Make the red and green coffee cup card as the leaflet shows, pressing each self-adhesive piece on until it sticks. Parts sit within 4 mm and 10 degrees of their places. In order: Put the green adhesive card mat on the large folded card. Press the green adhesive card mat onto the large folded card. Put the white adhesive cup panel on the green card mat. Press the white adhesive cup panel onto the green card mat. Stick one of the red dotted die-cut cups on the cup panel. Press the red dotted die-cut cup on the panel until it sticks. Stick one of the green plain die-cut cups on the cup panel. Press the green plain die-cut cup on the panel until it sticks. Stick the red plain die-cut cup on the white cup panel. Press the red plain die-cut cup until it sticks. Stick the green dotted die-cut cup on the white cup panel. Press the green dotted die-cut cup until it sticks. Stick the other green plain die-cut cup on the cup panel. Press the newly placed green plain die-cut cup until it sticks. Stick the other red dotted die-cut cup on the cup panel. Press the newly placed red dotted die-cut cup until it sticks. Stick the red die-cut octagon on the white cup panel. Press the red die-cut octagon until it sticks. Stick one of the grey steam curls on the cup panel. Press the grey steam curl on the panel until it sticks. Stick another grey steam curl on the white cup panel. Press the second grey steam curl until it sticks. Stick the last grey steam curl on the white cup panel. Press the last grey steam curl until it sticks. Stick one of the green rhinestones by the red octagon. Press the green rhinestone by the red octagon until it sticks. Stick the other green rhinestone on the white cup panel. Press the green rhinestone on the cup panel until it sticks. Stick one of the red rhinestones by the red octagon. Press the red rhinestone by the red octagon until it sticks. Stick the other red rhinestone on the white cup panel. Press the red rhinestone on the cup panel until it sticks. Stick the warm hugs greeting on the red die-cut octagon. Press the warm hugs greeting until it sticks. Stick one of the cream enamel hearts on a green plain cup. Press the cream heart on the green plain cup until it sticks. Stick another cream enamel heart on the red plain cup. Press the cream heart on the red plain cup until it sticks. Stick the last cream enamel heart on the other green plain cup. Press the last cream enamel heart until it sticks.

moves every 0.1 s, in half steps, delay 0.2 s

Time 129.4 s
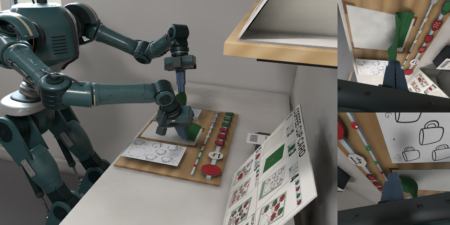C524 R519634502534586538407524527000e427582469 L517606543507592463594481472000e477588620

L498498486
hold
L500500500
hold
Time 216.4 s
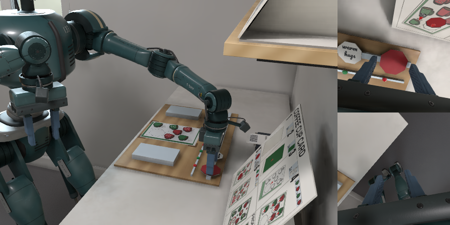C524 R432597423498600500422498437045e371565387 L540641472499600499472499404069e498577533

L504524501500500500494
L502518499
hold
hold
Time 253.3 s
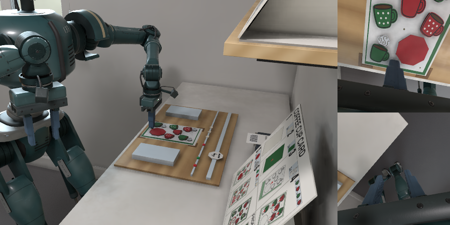C524 R432597423498600500422498437045e371565387 L489644547499600500473499404000e481570619

L529476460500490500500
L548482437500484500500e548516444
L559488419500480500500e556522424
L563492412500478500500
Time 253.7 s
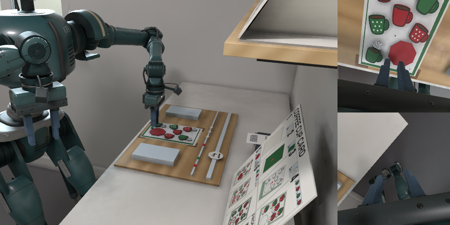C524 R432597423498600500422498437045e371565387 L493639541499600499478499403019e484571616

L562496414500478500500
L563496414500480500500
L563498412500480500500
L563500412499480498500
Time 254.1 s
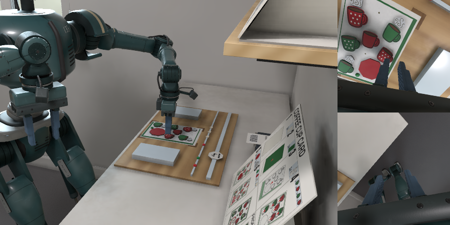C524 R432597423498600500422498437045e371565387 L507638522499600500494500400019e496576598

L563504414499480498500
L566508415499480498500
L563510418499480498500
L549514435499484498500
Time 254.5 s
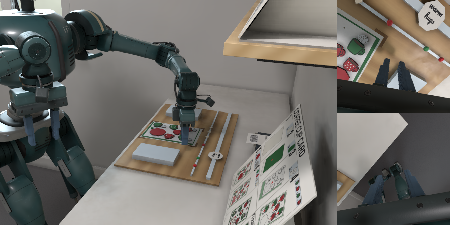C524 R432597423498600500422498437045e371565387 L521638503498600500509500400019e502580578

L533514457499490498500
L517512480499494498500
L508506493
hold
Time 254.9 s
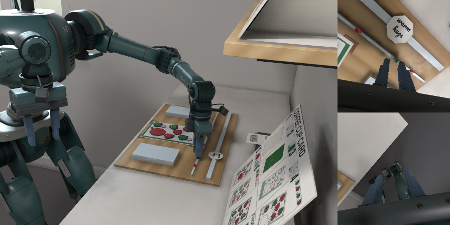C524 R432597423498600500422498437045e371565387 L530641490498600500520500402019e503581560

hold
hold
L500512500
L499520498500500500497
L500516500500500500507
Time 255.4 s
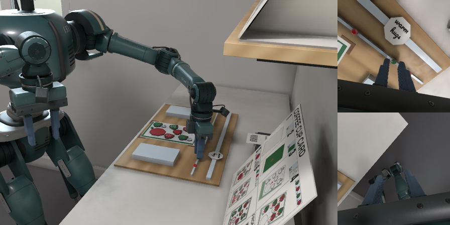C524 R432597423498600500422498437045e371565387 L531641490499600499520500402019e503581559

hold
hold
L502500499
L502500499500500500492
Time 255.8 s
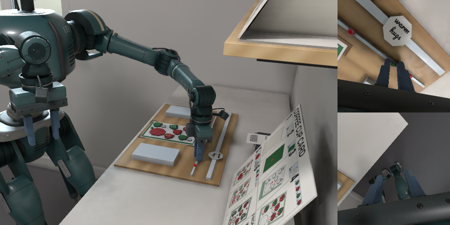C524 R432597423498600500422498437045e371565387 L531644489499600499520500402016e503582559

hold
hold
hold
L499496498
L499488498
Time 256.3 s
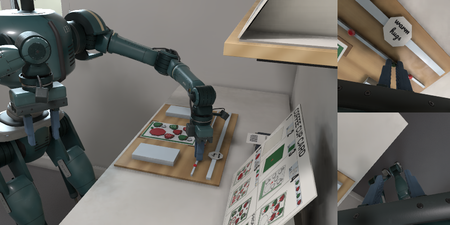C524 R432597423498600500422498437045e371565387 L531644490499600499520500402011e503582558

L495480512
L485476534
L471478557
L461486579
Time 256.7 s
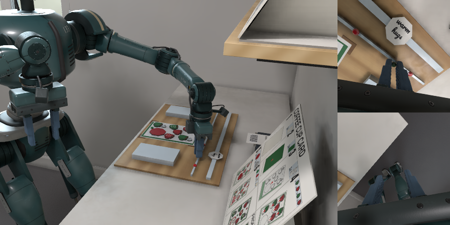C524 R432597423498600500422498437045e371565387 L530641491499600499520500402011e503581560

L455492593
L453496598
L453502598
L454504596
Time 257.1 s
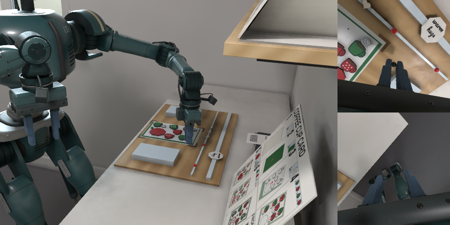C524 R432597423498600500422498437045e371565387 L522637509500600499520499402011e502580578

L454508596
L454514596
L460520581
L473524556
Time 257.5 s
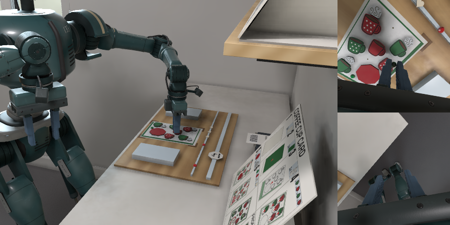C524 R432597423498600500422498437045e371565387 L511639530500600499520499402011e495576600

L485520532
L492512515
hold
hold
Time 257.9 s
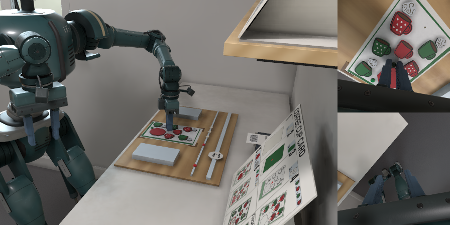C524 R432597423498600500422498437045e371565387 L506643541499600499520500402011e487573612

L500500500
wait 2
L500508500
L500514500
L500510500
L500504500500500500505
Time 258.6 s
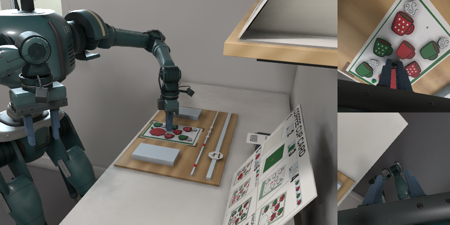C524 R432597423498600500422498437045e371565387 L506644541499600500520500402011e487573612

hold
hold
hold
L500498500
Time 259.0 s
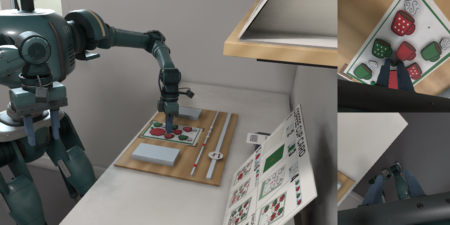C524 R432597423498600500422498437045e371565387 L506645541499600500520500402015e487574612

L500492500
L500486500
hold
hold
L500500500500500500484
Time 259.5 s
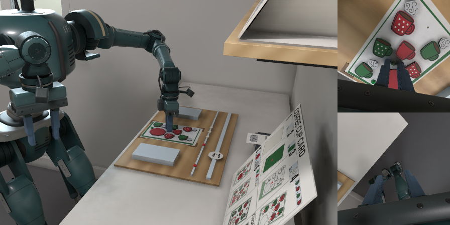C524 R432597423498600500422498437045e371565387 L506644541499600500520500402016e487573612

hold
hold
hold
hold
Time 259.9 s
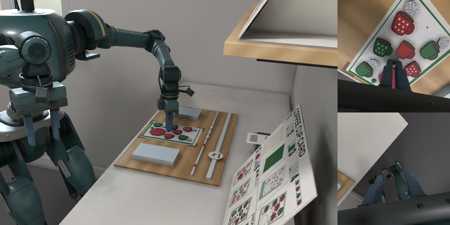C524 R432597423498600500422498437045e371565387 L506643541499600500520500402002e487573612

L500506500
L500510500
hold
hold
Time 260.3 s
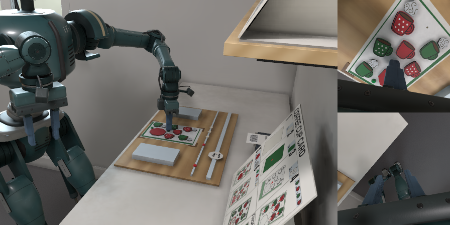C524 R432597423498600500422498437045e371565387 L506644541499600500520500402000e487573612

L500494500
L504482499500498500519
L517474486500494500500
L532474469500490500500
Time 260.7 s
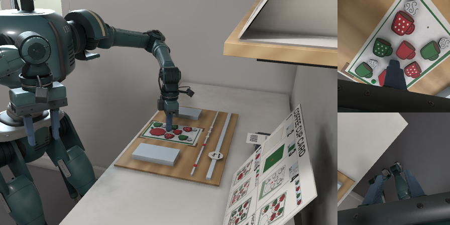C524 R432597423498600500422498437045e371565387 L506644541499600500520500402000e487573612

L552480453500486500500
L567486440500484500500e541512435
L572492434500482500500
L574498433500480500500
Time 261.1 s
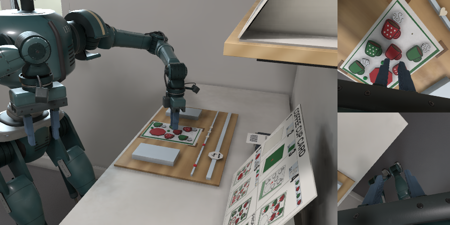C524 R432597423498600500422498437045e371565387 L513638535499600500527500404019e491575606

L574504433500480500500
L571508437499482498500
L554514452499486498500
L535518470499490498500
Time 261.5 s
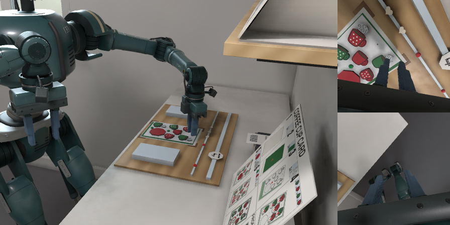C524 R432597423498600500422498437045e371565387 L529638520498600500541500409019e499578589

L519514486
L506508494
L501502498
L500500500500498500500
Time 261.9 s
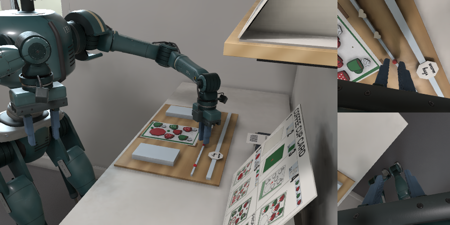C524 R432597423498600500422498437045e371565387 L537641513499600499548500412019e502580578

hold
hold
L500510500
L500520500500500500497
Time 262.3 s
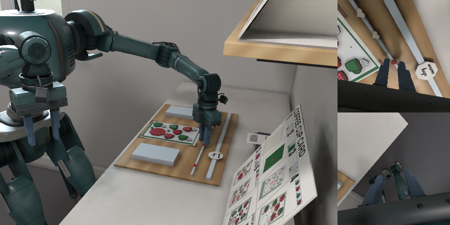C524 R432597423498600500422498437045e371565387 L538641513499600499549500413019e502580578

L500516500500498500507
hold
L501500502500500500500
L501500502500500500492
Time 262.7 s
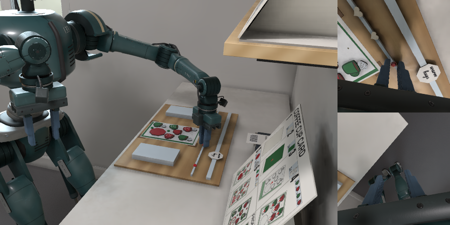C524 R432597423498600500422498437045e371565387 L537644513499600499549500413016e502581578

hold
hold
hold
L500498500
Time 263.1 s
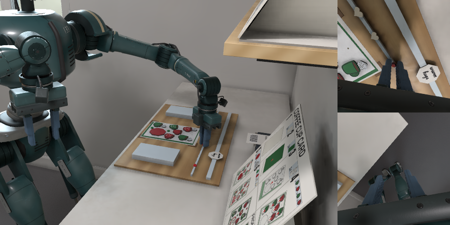C524 R432597423498600500422498437045e371565387 L538644513499600499549500413011e502581578

L500490500500500500497
L496482501
L479478506
L457478515
L430482525
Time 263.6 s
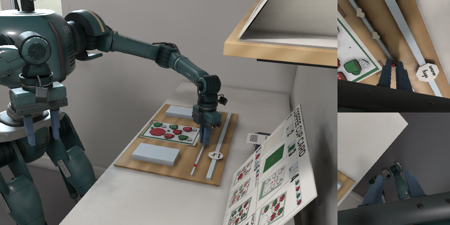C524 R432597423498600500422498437045e371565387 L537642513499600499549500413011e502580578

L412488533
L402494536
L400498537
L402502536501502502500
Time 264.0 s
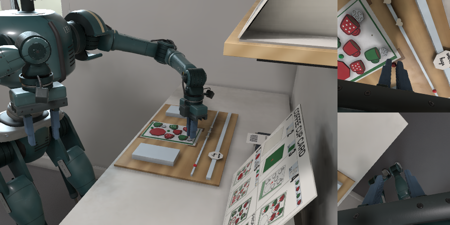C524 R432597423498600500422498437045e371565387 L523638518499600499549500413011e499579589

L402506536
L402512536
L408518534
L431522527
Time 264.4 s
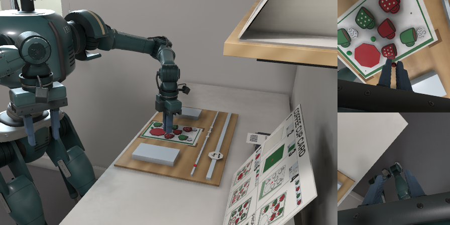C524 R432597423498600500422498437045e371565387 L502638526499600500549500413011e494578600

L457522517500500500500
L477516507
L490508503
hold
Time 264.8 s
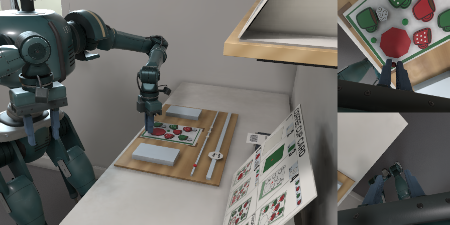C524 R432597423498600500422498437045e371565387 L488641532499600500549500413011e490578606

hold
hold
L500508500
L498514501
L498510501
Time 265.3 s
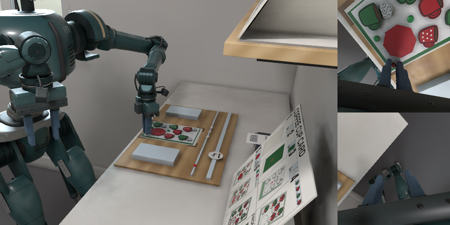C524 R432597423498600500422498437045e371565387 L485643532499600500549500413011e490579607

L500504500500500500505
hold
hold
hold
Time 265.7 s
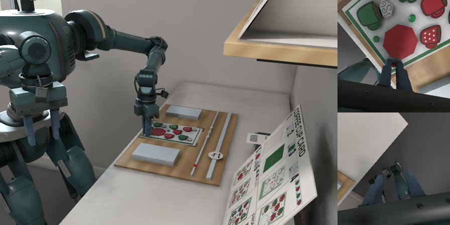C524 R432597423498600500422498437045e371565387 L485645532499600500549500413011e490579607

L500498500
L500492500
L500486500
L500490500
hold
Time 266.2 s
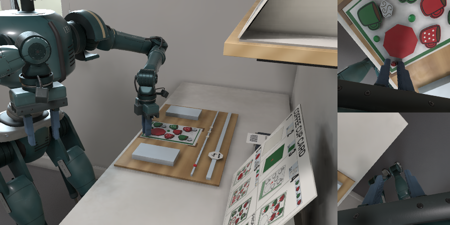C524 R432597423498600500422498437045e371565387 L485644533499600500549500413016e490579607

hold
L500500500500500500484
hold
hold
hold
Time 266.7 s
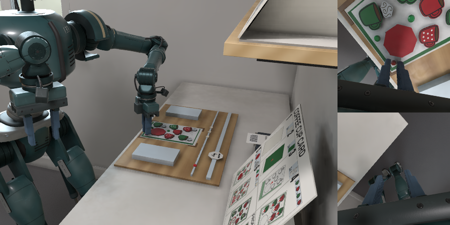C524 R432597423498600500422498437045e371565387 L485643533499600500549500413010e490579607

hold
hold
L500502500
L500508500
L500508500
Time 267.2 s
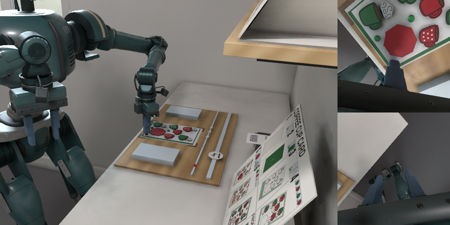C524 R432597423498600500422498437045e371565387 L485643533499600500549500413000e490579607

L500504500
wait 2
L500492500
L503480497500498500519
L515476481500492500500e514492483
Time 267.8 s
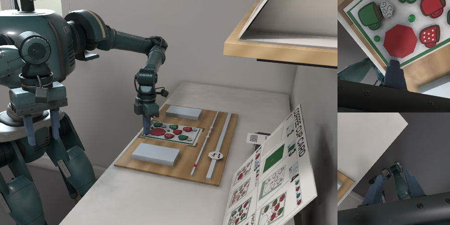C524 R432597423498600500422498437045e371565387 L485644533499600500549500413000e490579607

L530478462500484500500
L548482439500474500500
L558486424500468500500
L563492418500466500500
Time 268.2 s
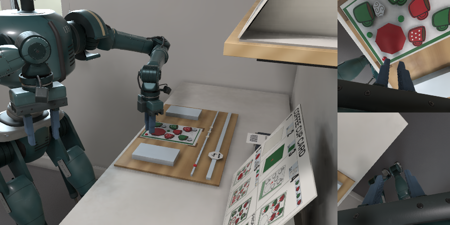C524 R432597423498600500422498437045e371565387 L490639527499600500556500417019e492578603

L565494417500468500500
L565498417500468500500
L565500417499466498500
L565500417499466498500
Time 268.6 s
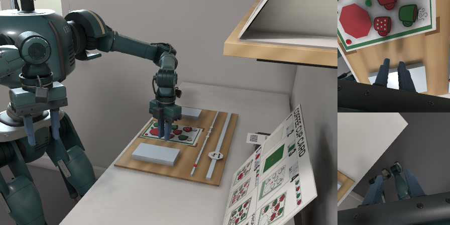C524 R432597423498600500422498437045e371565387 L504637509498600500575501434019e499582586

L565502417499466498500
L565506417499466498500
L561510421499468498500
L550514439499476498500
